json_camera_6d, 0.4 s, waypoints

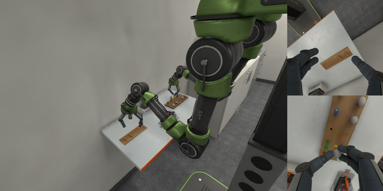R 277 -19 1261, 12 87 48, 91 9 -40, 9, tips 0 -12 143, 12 14 146, -12 14 145. L -67 168 805, 9 86 51, -99 11 -1, 76, tips 0 47 145, 12 -46 147, -12 -46 147. Base. Camera 1611, -9 -85 -51
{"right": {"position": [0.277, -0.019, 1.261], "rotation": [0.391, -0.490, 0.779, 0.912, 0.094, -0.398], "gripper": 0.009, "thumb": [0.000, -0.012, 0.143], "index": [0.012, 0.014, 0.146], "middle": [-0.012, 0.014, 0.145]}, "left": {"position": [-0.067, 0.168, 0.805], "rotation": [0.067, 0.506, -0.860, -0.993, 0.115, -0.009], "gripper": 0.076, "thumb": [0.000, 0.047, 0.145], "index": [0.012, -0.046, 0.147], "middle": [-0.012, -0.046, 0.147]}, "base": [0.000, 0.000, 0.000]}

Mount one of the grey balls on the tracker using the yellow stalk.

{"right": {"position": [0.239, 0.045, 1.104], "rotation": [0.160, -0.498, 0.852, 0.979, -0.030, -0.202], "gripper": 0.000, "thumb": [0.000, 0.010, 0.132], "index": [0.012, -0.005, 0.138], "middle": [-0.012, -0.004, 0.137]}, "left": {"position": [-0.068, 0.169, 0.805], "rotation": [0.067, 0.506, -0.860, -0.993, 0.115, -0.009], "gripper": 0.077, "thumb": [0.000, 0.048, 0.146], "index": [0.012, -0.046, 0.147], "middle": [-0.012, -0.046, 0.147]}, "base": [0.000, 0.000, 0.000]}
